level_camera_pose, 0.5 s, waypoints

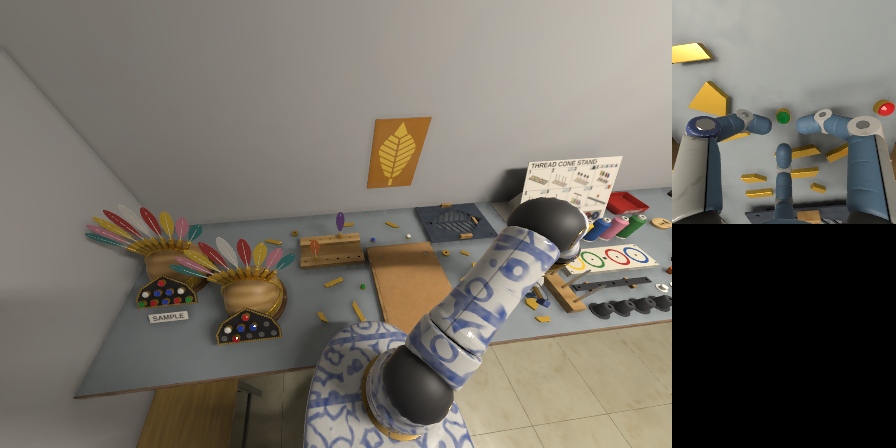R 590 731 346, 1 100 0, -83 1 55, 31, tips 0 -23 132, 20 12 133, -21 12 133. Base. Camera 1609, 0 74 67, 100 0 0
R648683337501600500417501555031t500500500i500500500m500500500 B500500500

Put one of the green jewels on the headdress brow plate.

R648693336501600500417501556031t500500501i499499499m500499500
